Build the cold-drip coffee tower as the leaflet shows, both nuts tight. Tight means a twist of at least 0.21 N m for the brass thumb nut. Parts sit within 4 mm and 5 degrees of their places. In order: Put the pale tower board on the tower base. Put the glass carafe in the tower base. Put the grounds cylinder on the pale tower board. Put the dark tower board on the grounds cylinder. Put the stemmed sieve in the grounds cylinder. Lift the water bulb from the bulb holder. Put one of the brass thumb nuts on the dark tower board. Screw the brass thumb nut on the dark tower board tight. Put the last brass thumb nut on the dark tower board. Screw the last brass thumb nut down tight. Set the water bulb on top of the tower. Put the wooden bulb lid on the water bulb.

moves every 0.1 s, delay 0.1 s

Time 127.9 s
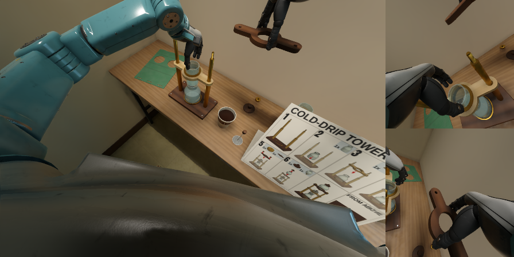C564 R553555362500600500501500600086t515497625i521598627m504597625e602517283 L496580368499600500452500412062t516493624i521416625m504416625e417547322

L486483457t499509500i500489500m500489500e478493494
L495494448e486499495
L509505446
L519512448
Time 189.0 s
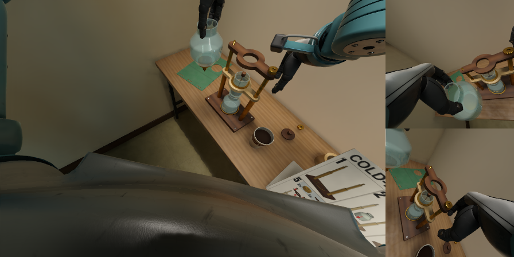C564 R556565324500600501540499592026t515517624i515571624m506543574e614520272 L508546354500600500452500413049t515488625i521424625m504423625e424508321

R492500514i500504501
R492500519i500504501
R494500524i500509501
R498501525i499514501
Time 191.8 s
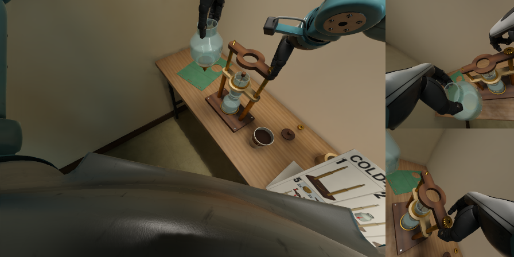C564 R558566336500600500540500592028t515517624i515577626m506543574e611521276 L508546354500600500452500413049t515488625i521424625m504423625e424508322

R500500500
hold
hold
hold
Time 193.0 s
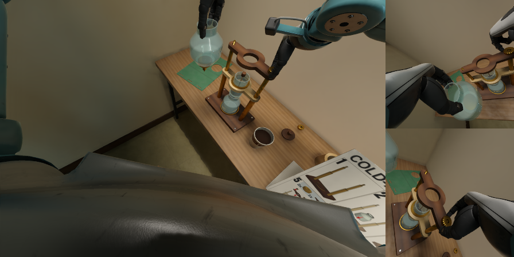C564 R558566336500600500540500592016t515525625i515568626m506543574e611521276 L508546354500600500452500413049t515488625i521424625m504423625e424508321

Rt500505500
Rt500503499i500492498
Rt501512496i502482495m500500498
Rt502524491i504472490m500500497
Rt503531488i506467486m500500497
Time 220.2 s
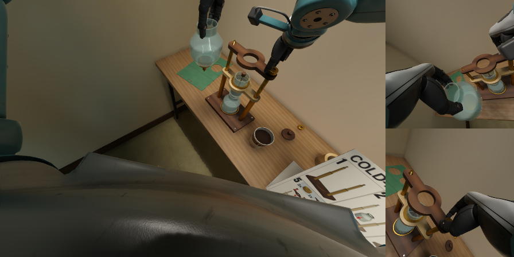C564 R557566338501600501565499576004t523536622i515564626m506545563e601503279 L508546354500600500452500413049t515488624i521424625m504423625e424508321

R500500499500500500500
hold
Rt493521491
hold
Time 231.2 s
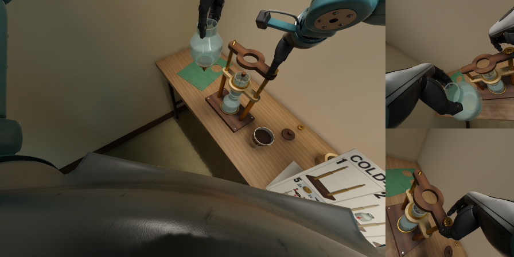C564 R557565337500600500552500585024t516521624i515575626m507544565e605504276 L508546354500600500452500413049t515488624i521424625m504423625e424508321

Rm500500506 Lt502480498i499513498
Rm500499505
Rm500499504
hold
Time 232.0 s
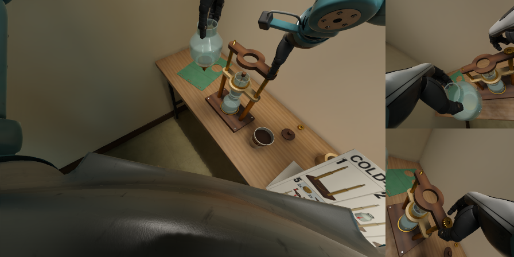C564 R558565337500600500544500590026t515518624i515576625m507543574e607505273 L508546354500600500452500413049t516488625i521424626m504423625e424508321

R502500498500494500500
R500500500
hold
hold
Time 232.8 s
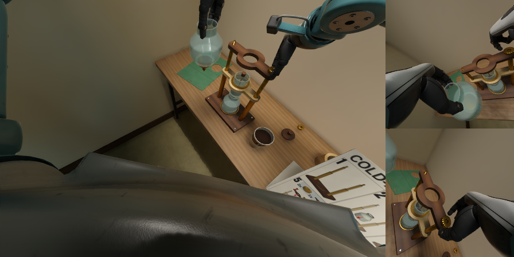C564 R558565336500600500540500592022t515521624i515573625m507543574e609505272 L508546354500600500452500413049t516488625i521424626m504423625e424508321

Rt500504500i500495500
Rt500503500
Rt500503500i500495500
Rt500504500i500495500
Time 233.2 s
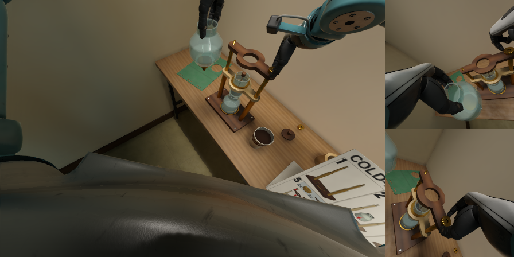C564 R558565336500600500540500592016t515525624i515568625m507543574e609505272 L508546354500600500452500413049t515488625i521424626m504423625e424508321

Ri500495500
Rt500499500i500495500
Rt501509498i502491498m500500499
Rt502521494i504480493m500500497
Rt503532488i505471487
Ri505471487m500500497
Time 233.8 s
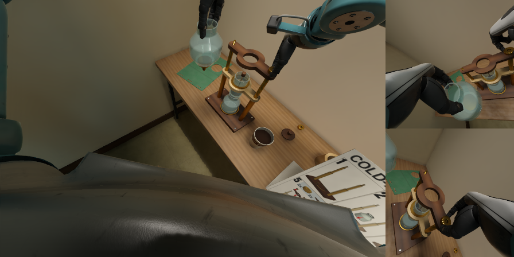C564 R558565336500600500540500592011t516528624i517564625m507543572e609505272 L508546354500600500452500413049t515488625i521424626m504423625e424508321

Rt503532487i504470486m500500497
Rm500500497
Rm500500497
hold
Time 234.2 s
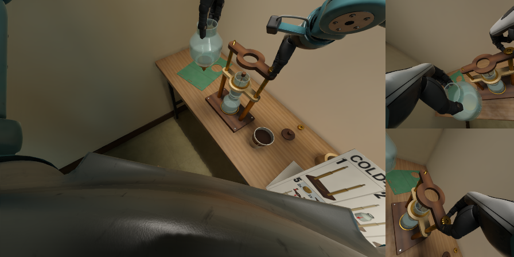C564 R558565336500600500540500592011t516528624i516564625m507544568e609505272 L508546354500600500452500413049t515488625i521424626m504423625e424508322

Rm500500497
hold
Rm500500497
R500500500500506500500
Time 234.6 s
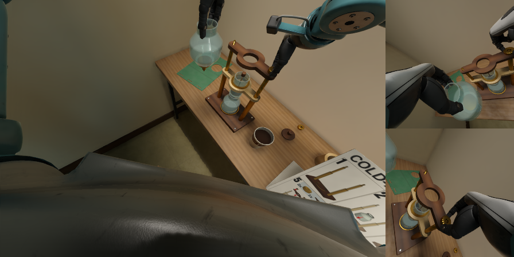C564 R558565336500600500540500592011t516528624i516564625m507544565e609505272 L508546354500600500452500413049t515488625i521424626m504423625e424508322

R500500500500513500500
R500500500500512500500m500501499
R500500500500506500500
hold
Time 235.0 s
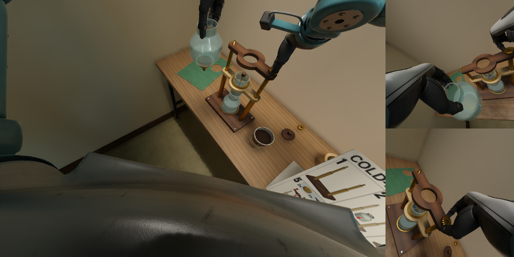C564 R558565336500600500552500585011t513529624i516564625m507544563e606505275 L508546354500600500452500413049t515488625i521424626m504423625e424508321

hold
hold
R500500500500504500500t507531487m500501499
R500500500500508500500
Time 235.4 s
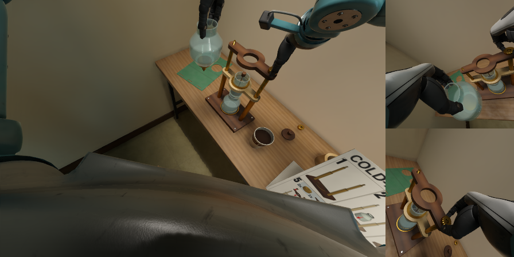C564 R558565337499600500554500584011t513528624i516564625m507545563e606505275 L508546354500600500452500413049t515488625i521424626m504423625e424508322

R500500500500507500500
hold
hold
R501500499500508500500t509531488
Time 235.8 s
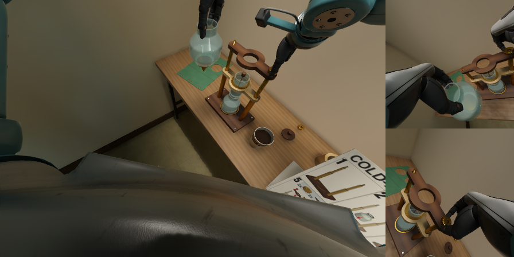C564 R558565337499600500559500581011t512529624i517563625m507545562e604504276 L508546354500600500452500413049t515488625i521424626m504423625e424508321

R501500499500515500500e488495508
R500500499500512499500 Lt499480497
Rt512531488
hold
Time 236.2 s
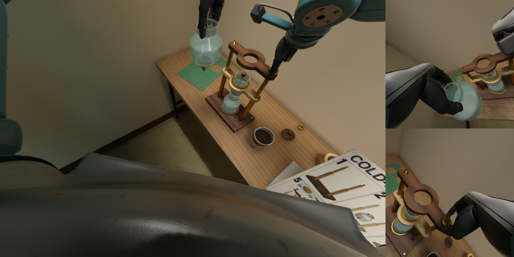C564 R558565336500600501570499572011t510529624i517563625m507545562e601503278 L508546354500600500452500413049t514488625i521425626m504423625e424508321

hold
hold
R501500499499503500500t514532487
R501500499500505500500
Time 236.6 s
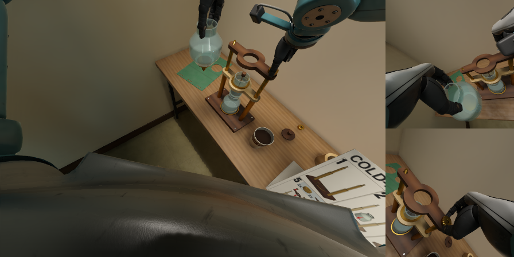C564 R558565336500600500570500571011t511529624i517563625m507545562e601503279 L508546354500600500452500413049t514488625i521425626m504423625e424508321

R501500499500505500500
hold
Lt502480497
hold
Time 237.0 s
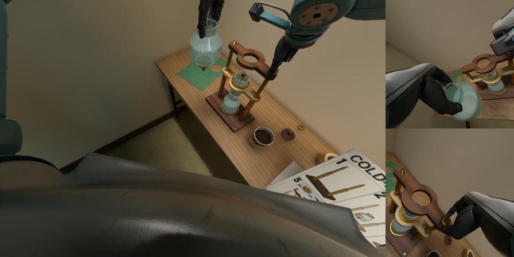C564 R558565336500600500573500569011t511529624i517563625m507545562e600503279 L508546354500600500452500413049t514488625i521425626m504423625e424508321

Rt515532487i504471487
Rt508517496i501485495
Rt499500500i501500500
Rt499500500i501501500
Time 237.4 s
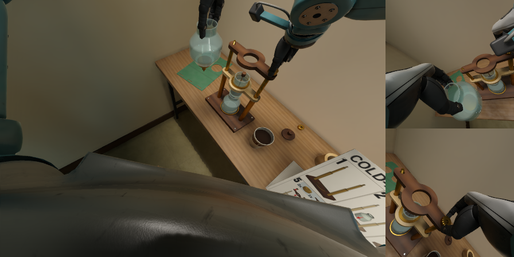C564 R559565336500600500573500569013t512527624i517564625m507545562e600503279 L508546354500600500452500413049t514488625i521425626m504423625e424508321

Rt500499500i501501500
Rt500499500i500501500
Rt501498500i501502500
Rt502491500i499509500m500499504
Rt503491500i499511500m500499506
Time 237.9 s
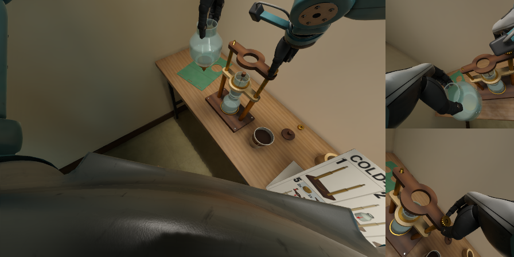C564 R559565336500600500573500568019t512523624i517569626m507545563e600503279 L508546354500600500452500413049t514488625i521425626m504423625e424508322

Rt503494500i498507500
Rt502499500i499502500m499500506
Ri499499500m499500505
Rm500499505
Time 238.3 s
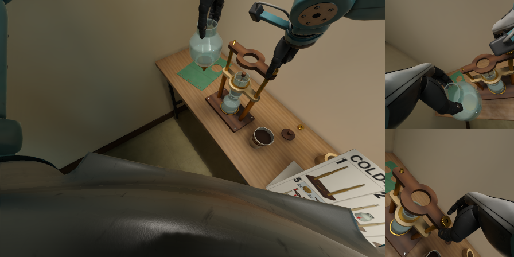C564 R559565336500600500573500568027t515518624i516576626m506544571e600503279 L508546354500600500452500413049t514488625i521425626m504423625e424508321

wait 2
Rt501498500i500502500m500500501
R500499500
Rt500498500
hold
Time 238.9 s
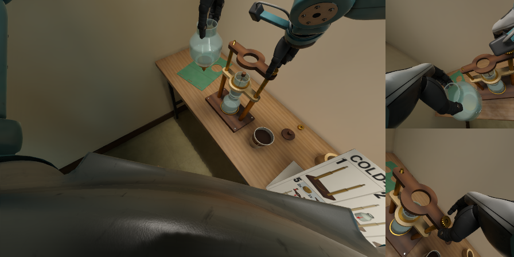C564 R559565336500600500573500568029t515517624i515577626m506543574e600503279 L508546354500600500452500413049t514488625i521425626m504423625e424508321

R500497500
R500492500
R501485500500499500500
R504480500500497500500
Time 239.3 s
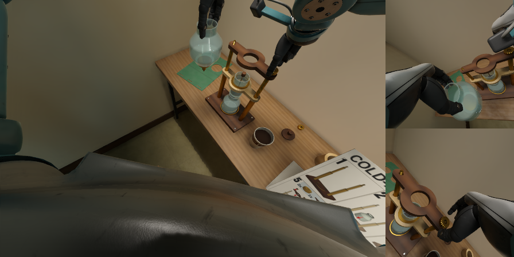C564 R559562336500600500573500568029t515516624i515577626m506543574e600502278 L508546354500600500452500413049t514488625i521425626m504423625e424508321

R515485499500493500500
R530497498500489500500
R541510498500486500500e535513469
R545520498500485501500e536519466
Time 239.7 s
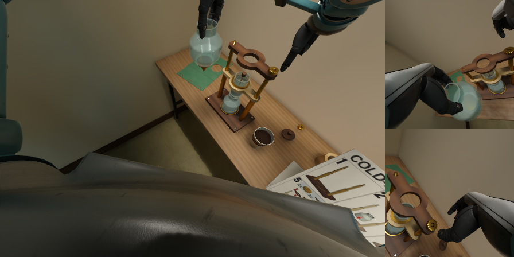C564 R569560336500600500562500578029t515516624i515577626m506543574e610504269 L508546354500600500452500413049t514488625i521425626m504423625e424508322

R544526498500485501500
R543531498500485500500
R541535498500485500500
R540536499501485500500
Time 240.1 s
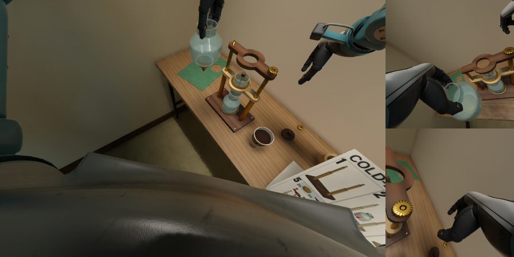C564 R588573335500600500544501590029t515516624i515577626m506543574e623515256 L508546354500600500452500413049t514488625i521425626m504423625e424508322

R538537499501485500500
R536538499500486500500 Lt503480497
R535539499500487500500e508516483
R533541499501487500500e505514487
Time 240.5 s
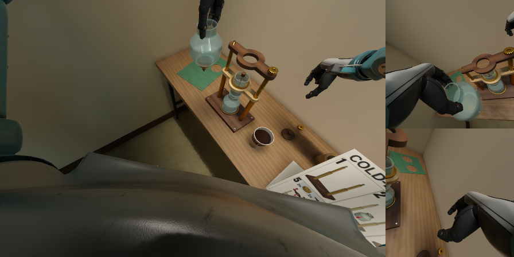C564 R603589335499600499524501597029t515516624i515577626m506543574e628524246 L508546354500600500452500413049t516488625i521424626m504424625e424508322

R532542499501487500500e504513490
R531543498501487500500e502516496
R529544497500487500500e501520500 Lt500480497
R527545496500487500500e499516505
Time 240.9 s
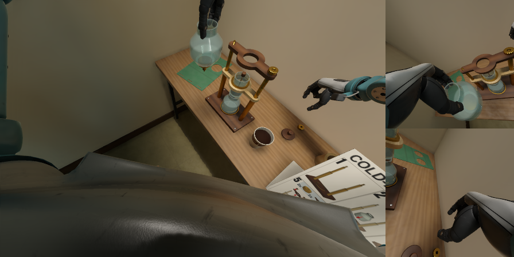C564 R616607334499600500505500600029t515516624i515577626m506543574e629531244 L508546354500600500452500413049t516488625i521424626m504424625e424508322

R527545494501488500500e498515508
R527543493501489499500e498520505
R526538490501490499500e499528500
R522529489501491499500
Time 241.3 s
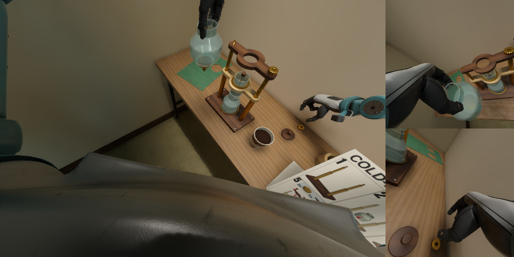C564 R627625331499600500489500599029t515516624i515577626m506543574e628539246 L508545353500600500452500413049t516488625i521424626m504424625e424508321

R518519488501493500500
R514511489500495500500
R511506492 Lt499480497m501507498
R506504496500498499500
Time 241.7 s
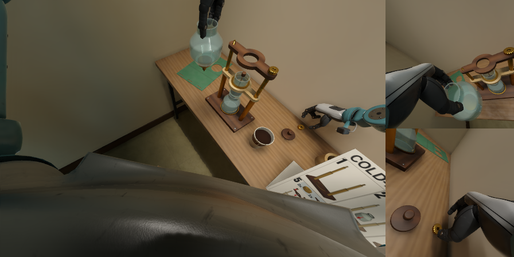C564 R633631326499600500482500598029t515516624i515577626m506543574e628545244 L508545354500600500452500413049t516488625i521424626m504424625e424508321

R503502498
hold
hold
hold
hold
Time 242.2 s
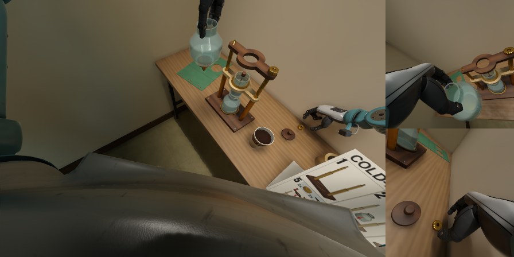C564 R634631326500600500481500598029t515516624i515577626m506543574e628545243 L508545354500600500452500413049t514488625i521424626m504423625e424508321

R500505501
R500510501
R500516500
R500517500
R499516500
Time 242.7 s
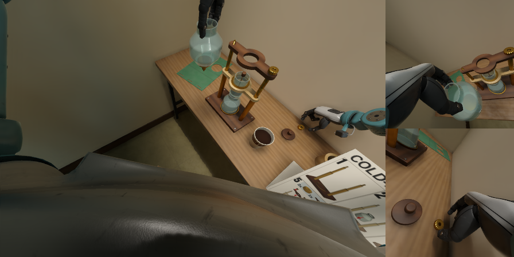C564 R634636326500600500481500598029t515516624i515577626m506543574e627549245 L508545354500600500452500413049t514488625i521424626m504423625e424508321

R500513500
R500510500
R500507500
R500505500
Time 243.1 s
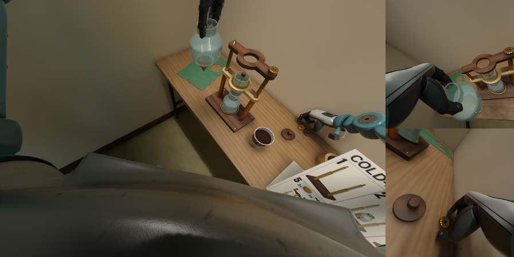C564 R634641326500600500481500598029t515516624i515577626m506543574e625552247 L508545354500600500452500413049t514488625i521424626m504423625e424508321

R500504500
hold
hold
R500500500499500500500
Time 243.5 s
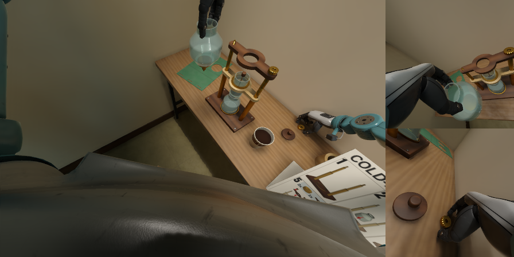C564 R634642326500600500481500598029t515516624i515577626m506543574e625553247 L508545354500600500452500413049t514488625i521424626m504423625e424508321

hold
hold
hold
Rt500506500i500495500
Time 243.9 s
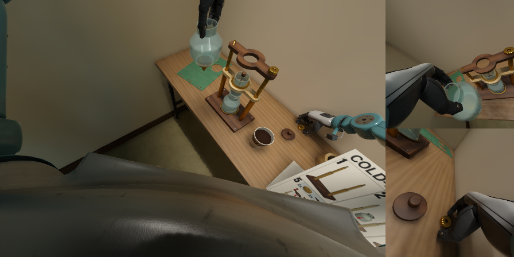C564 R634642326500600500481500598029t515516624i515577626m506543574e625553247 L508545354500600500452500413049t514488625i521424626m504423625e424508321

Lt502480497
Ri500495500
Rt500504500i500494500
Rt500504500i500494500
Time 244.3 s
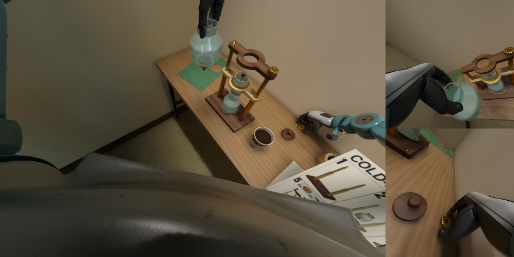C564 R634642326500600500481500598021t515522624i515572626m506543574e625553247 L508545354500600500452500413049t515488625i521424626m504423625e424508321

R500501499t500504500i500494500
Rt500504500i500494500
Rt500504500i500494500
Rt500504500i500493500
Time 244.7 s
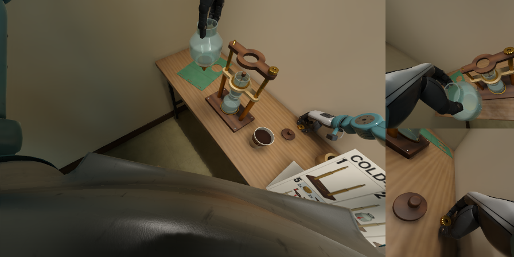C564 R634642326500600500481500598014t515526625i515566626m506543574e625553247 L508545354500600500452500413049t515488625i521424626m504423625e424508322

Rt500502500i500496499
Rt500506498i501492497m500500499
Rt501511497i502488496m500500497
Rt501512496i502487496
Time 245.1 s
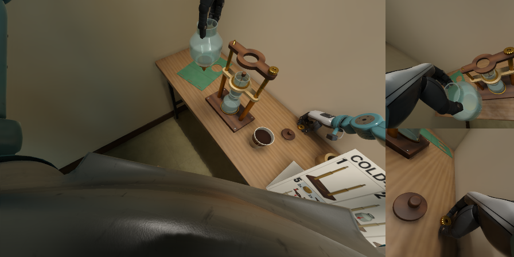C564 R634642326500600500481500598013t515527624i515564625m506544573e625553247 L508545354500600500452500413049t515488625i521424626m504423625e424508321

Rt501512497m500500497
Rm500500497
Rm500500497
Rm500500497
